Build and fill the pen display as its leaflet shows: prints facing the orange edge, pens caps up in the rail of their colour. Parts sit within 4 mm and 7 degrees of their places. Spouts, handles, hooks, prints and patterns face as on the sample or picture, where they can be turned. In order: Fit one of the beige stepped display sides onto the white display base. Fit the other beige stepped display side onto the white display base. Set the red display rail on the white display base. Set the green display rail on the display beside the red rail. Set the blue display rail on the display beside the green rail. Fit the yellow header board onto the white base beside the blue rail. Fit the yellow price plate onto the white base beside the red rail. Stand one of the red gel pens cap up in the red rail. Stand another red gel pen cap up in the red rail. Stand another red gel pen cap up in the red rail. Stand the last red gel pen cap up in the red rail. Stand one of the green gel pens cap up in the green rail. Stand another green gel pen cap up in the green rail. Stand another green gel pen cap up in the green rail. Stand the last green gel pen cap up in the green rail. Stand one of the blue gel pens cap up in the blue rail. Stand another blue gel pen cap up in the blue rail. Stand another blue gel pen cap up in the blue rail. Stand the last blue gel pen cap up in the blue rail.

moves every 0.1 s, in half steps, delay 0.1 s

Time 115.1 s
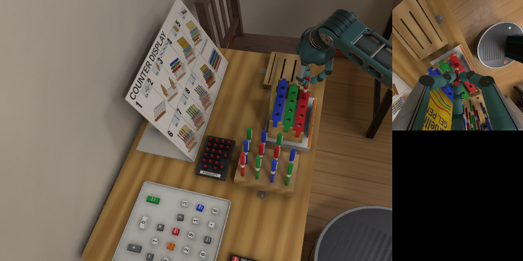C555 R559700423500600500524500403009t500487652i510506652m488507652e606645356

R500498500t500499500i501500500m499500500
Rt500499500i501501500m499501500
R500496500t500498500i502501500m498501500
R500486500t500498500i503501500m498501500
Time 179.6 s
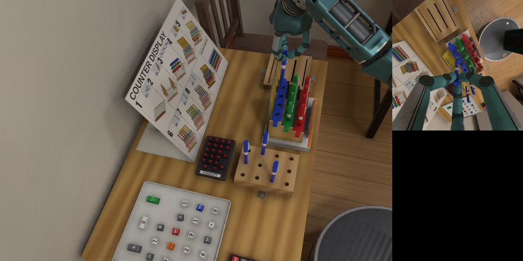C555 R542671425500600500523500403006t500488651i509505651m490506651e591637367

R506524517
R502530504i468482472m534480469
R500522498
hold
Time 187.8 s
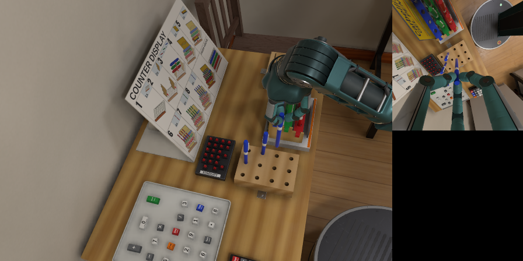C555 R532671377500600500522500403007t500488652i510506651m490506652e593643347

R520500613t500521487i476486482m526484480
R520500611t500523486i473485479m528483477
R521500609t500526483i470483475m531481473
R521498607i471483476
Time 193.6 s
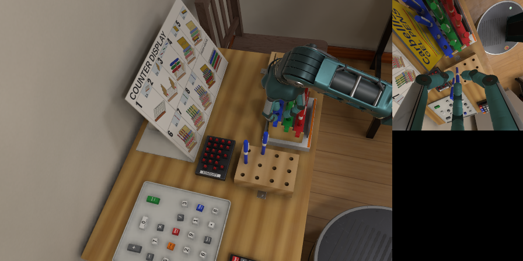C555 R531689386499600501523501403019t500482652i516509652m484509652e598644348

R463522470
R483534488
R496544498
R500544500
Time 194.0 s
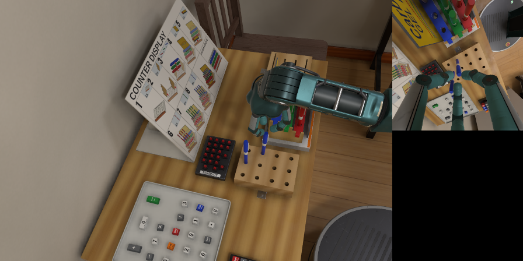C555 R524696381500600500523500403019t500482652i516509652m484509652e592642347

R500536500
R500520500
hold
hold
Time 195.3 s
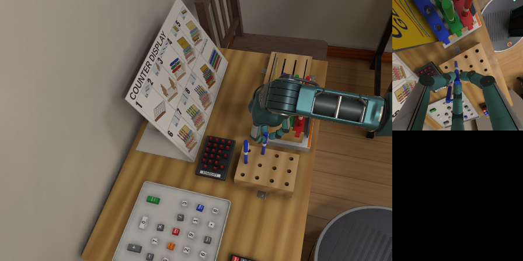C555 R524701380500600500523500403009t500487652i511506652m488507652e593642346

R500440500t500525484i470483475m531482474
R500418500t500520488i477487482m525485481
R500402500
R500400502t500523486i473485479m529483477
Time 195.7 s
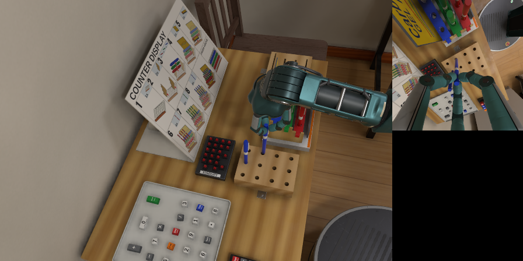C555 R524690380499600500523500403007t500488651i509505651m489506651e592642347

R501416508t500526483i470483475m532481473
R508438519t500528481i468481471m534480469
R518464542m534480469
R527484567t500523485i473484478m529482476
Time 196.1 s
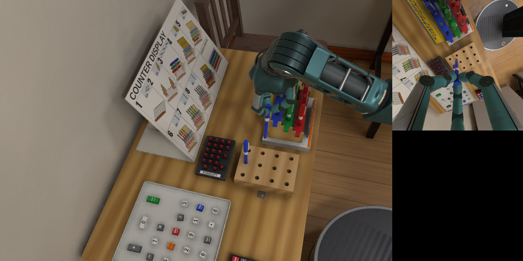C555 R525673381499600500523500403006t500489651i509505651m489506651e588641348

R535498586t500520488i477487483m525485481
R540500595m525485481
R540500595m525484481
R537500586
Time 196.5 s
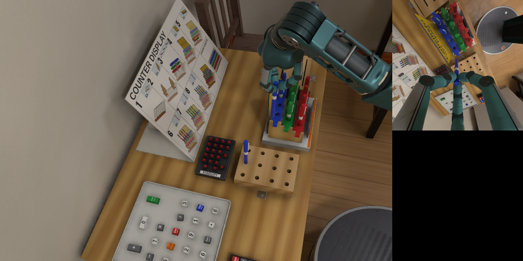C555 R533671400500600500523500403007t500488651i509505651m489506651e591640356

R527508565
R516516540
R508524519
R502528504m525484481
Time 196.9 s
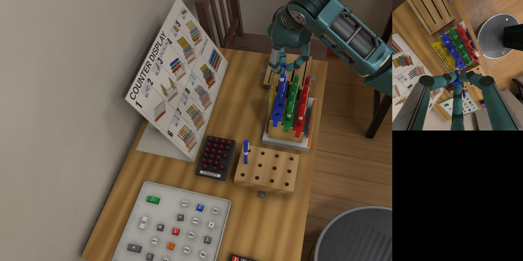C555 R538673412500600500523500403007t500488651i509505651m489506651e593640360

R500520498m525484481
R500508498m525484481
Rm525484481
Rm525484481
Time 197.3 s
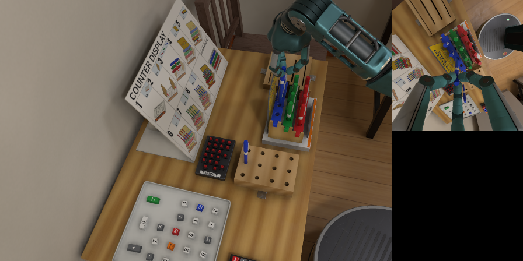C555 R538676412500600500523500403007t500488651i509505651m489506651e593641359

Rm525484480
Rm525484480
Rm525483480
Rm525483480
Rm525483480
Rm525483480
Rm525483480
R500504498m525483480
R500508496m525483480
R500518496m525483480
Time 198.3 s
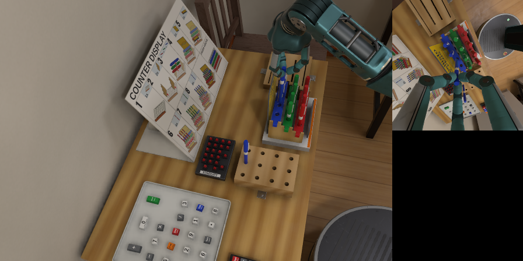C555 R538677412500600500523500403007t500488651i509505651m489506651e594641359

R498522498m525483480
R500516500m525483480
R500506500m525483480
Rm525483480
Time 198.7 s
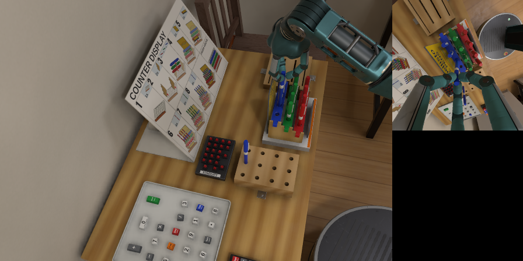C555 R538680411500600500523500403007t500488651i509505651m489506651e594641358

Rt499520488m525483480
R500502500t499518490i480488486m522484483
R502516500500498500500t499513493i486491491m517487488
R504534500500498502500t499511495i489493494m513489491
R506556501499498506500t499509496i492495496m510490493
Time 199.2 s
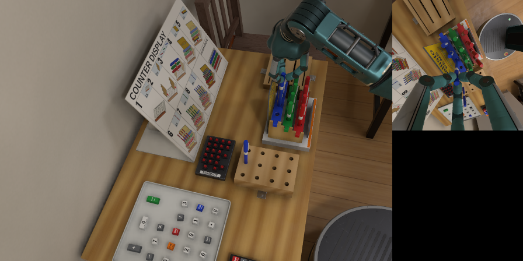C555 R539682411500600500524500403007t500488651i510506651m489506651e595641358

R506570501501498508500t499507496i494496496m508491494
R504562500501498506500t499506497i496497497m507492495
R500544500m507492495
R498522502m507492495
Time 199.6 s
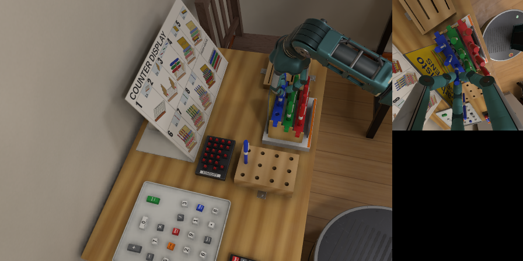C555 R539695412496600500525501403009t500487652i511506651m489507652e599643355

R500508500i496497498m507493495
R500500500i496497498m506493495
Ri497497498m506493496
Rt500504498i497498499m505495497
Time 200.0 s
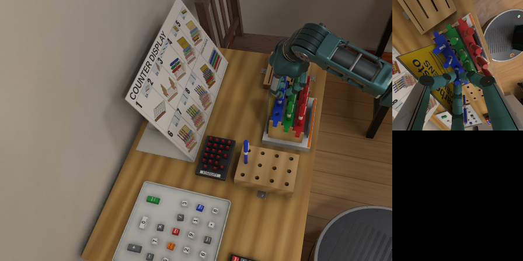C555 R539696412496600501525502403009t500487652i511506651m488507651e599643355

Rt500501499i499499499m502498499
R500498500t500499500i501500500m499500500
Rt500499500i501501500
R500496500t500498500i502501500m499501500
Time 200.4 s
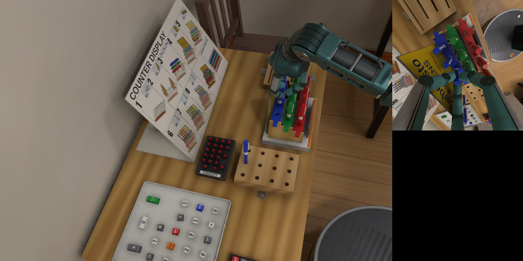C555 R539696412496600501525502403012t500486652i512507652m487507652e599643355

R500486500t500498500i502501500m498501500
R500474496
R504474484t500499500i502501500
R508482465t500498500
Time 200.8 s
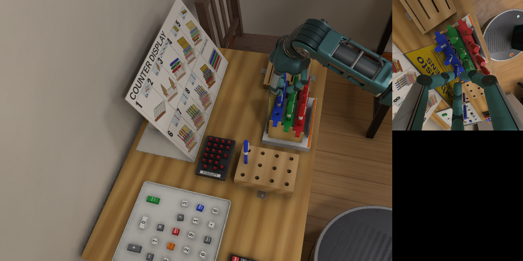C555 R539692410495600501525502403016t500484652i514508652m485508652e600643355

R515492435
R517500411500502498500i501501501
R509504396m499501501
R493504393498502498500
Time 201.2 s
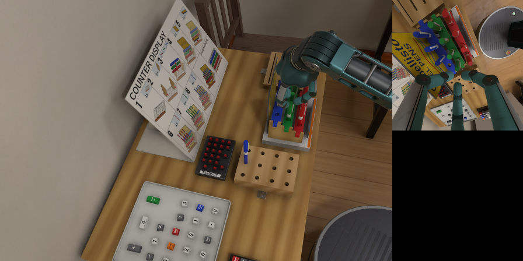C555 R542691397496600501524502403018t500482652i515509652m485509652e605645349

R464506404498500496500
R436506419498500496500
R409506444498502496500
R397506465
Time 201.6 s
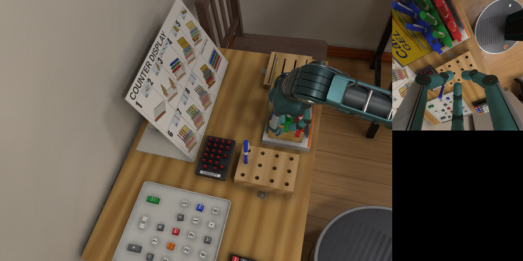C555 R530693377499600501523501403020t500482652i516509653m484509653e599644345

R399504481
R415506489498500500500
R442516494
R470528497
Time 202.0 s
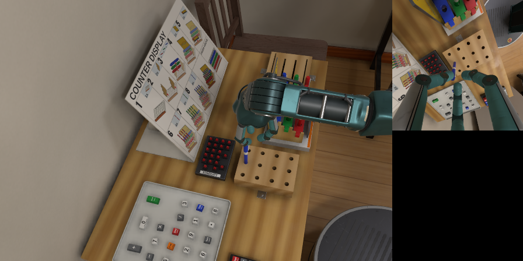C555 R513695374500600500523500403020t500482652i515509653m484509653e582638346

R490536499500500500500
R498532500
R500520500
hold
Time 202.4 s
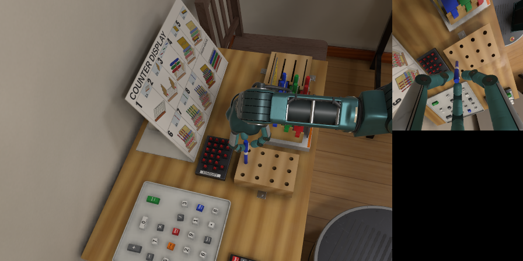C555 R511701374500600500523500403020t500482652i515509653m484509653e580637346

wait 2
R502502500t500502501i497498500m503498500
Rt500504501i495497500m505497500
R500502502
Rt500506500i496498500m505497500
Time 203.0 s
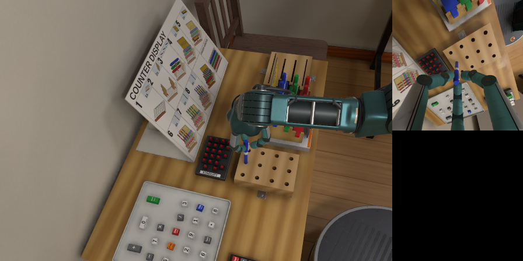C555 R511701374500600500523500403015t500484653i513508653m486508653e580637346

Rt500511494i487493492m514492491
R500498500t500518489i478487484m523487483
R500484500t500516490i480489486m521488485
R502464500t500514492i483490488m519489487
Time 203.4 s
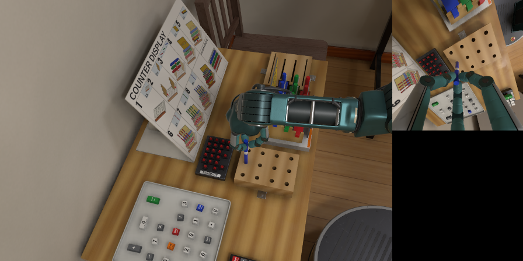C555 R511701374500600500523500403007t500487652i509505651m489506652e580637346

R504442500t500516491i481489487m521488486
R508430503
R529434511
R554448522t500519489i479488484m524486482
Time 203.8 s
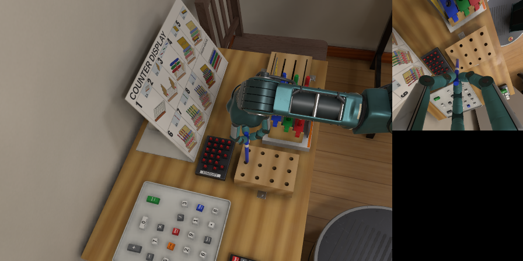C555 R512691374500600500523500403007t500487652i509505651m489506652e581637346

R574458538t500521487i476486481m526485479
R583456553t500523486i474485479m529483477
R575454568500498500500t500523485i474485479m529483476
R560454581t500524485i473484478m530483475
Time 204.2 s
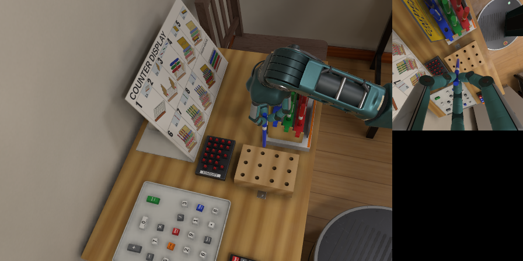C555 R528679383499600500523500403006t500488652i509505651m490506652e593642349

R539460587
R523466585500498498500t500519489i479488485m524486482
R511482566t500517490i481489487m522487484
R506500541
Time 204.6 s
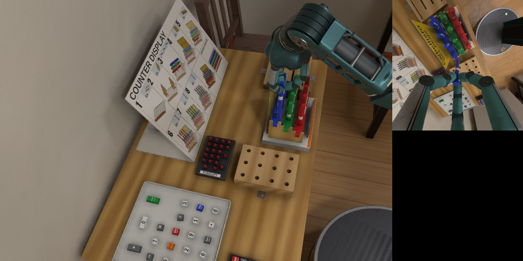C555 R535672398499600500524500403007t500488652i509505651m490506652e593642354

R504520519m522486484
R502530504
R500524498
hold
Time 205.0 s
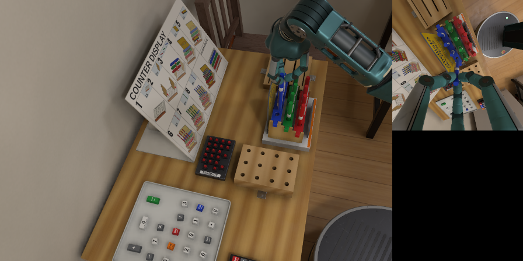C555 R536675404500600500525500403007t500487652i509505651m489506652e594642355

Rt500518490i480489486m523486483
hold
hold
hold
hold
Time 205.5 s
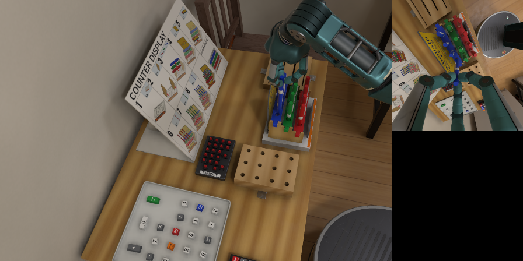C555 R536676404500600500525500403007t500487652i509505651m489506652e594642355

R496504502
R492508503
R494508503
R498506502
R500514500
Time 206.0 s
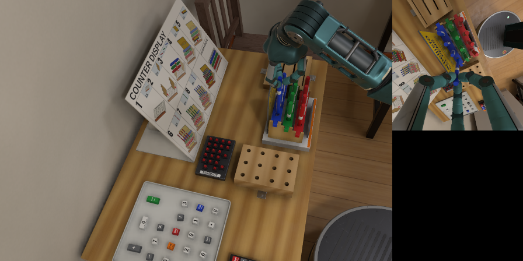C555 R535677404500600500525500403007t500487652i509505651m489506652e593641356

R500522498
Ri481489487m522486483
R500506500m522486483
Rm522486483
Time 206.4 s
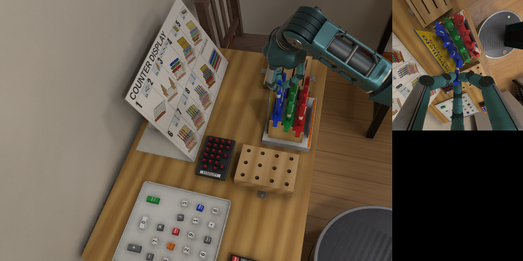C555 R535680404500600500525500403007t500487652i509505651m489506652e594642355

Rm522485483
R500502500t500516491i483490489m520487486
R502514500500500502500t500512493i487493492m516489489
R506532499502500504500t500510495i491495495m513491492
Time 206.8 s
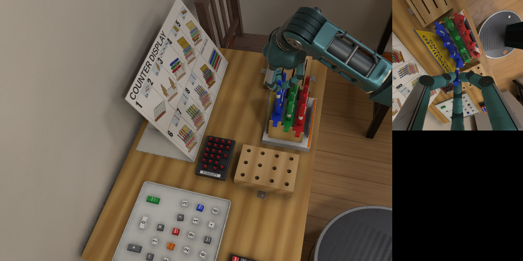C555 R535681404500600500525500403007t500487652i509505651m489506652e594642355

R510556497503502508500t500508496i493496496m511492493
R512568497503502508500t500507496i494497497m509493494
R510560499501500506500t500506497i495497498m508493495
R504544498502500504500i496498498m507494495
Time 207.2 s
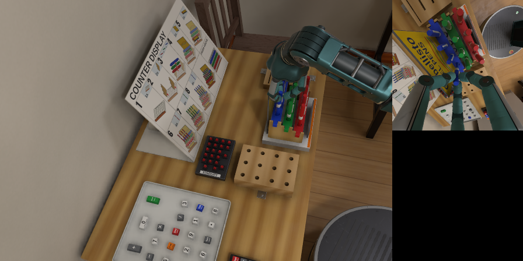C555 R537692404495600502524503403008t500486652i510506651m489506652e599644352

R500524498t500506498m507494496
Ri496498498m507494496
Rm507494496
Rm507494496
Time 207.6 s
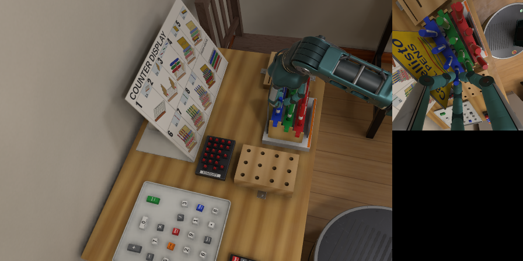C555 R537697403494600502524503403009t500486652i510506652m489507652e601644351

Rt500504498i497498499m505495497
Rt500501499i499499499m502498499
R500498502t500499500i501500500m499500500
Rt500499500i501501500m499501500
R500496500t500498500i502501500m498501500
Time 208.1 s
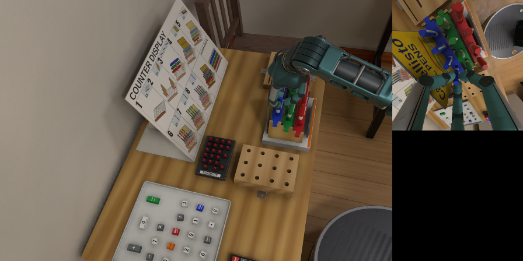C555 R537696404494600502524504403011t500485652i511506652m488507653e601644351

R500484500t500498500i502501500m498501500
R502472496t500497500i503501500m498501500
R510464483t500498500i503502500m498501500
R518462464
